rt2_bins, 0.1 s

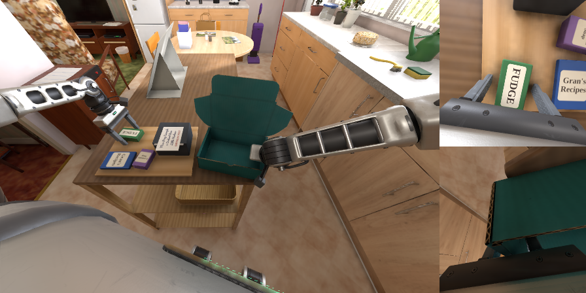R 464 -25 862, 54 5 -84, -10 99 -1, 40. L 399 523 863, 5 -27 -96, -99 -17 0, 83. Base. Head 19 50. Camera 112 25 1307, 60 21 -77, 33 -95 0

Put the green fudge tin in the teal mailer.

0 128 128 128 128 128 128 162 128 128 128 128 128 128 155 128 128 128 128 128
